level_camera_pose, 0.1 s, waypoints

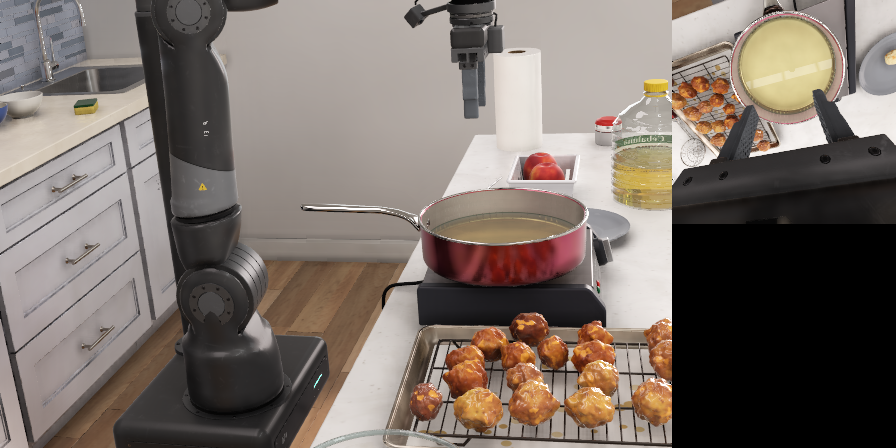R 178 344 1464, 0 100 0, 27 0 96, 66. Camera 670, -3 33 94, 100 9 0
R544586616500600500527500596066

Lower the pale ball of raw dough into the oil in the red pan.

R554596631500600500526500596066
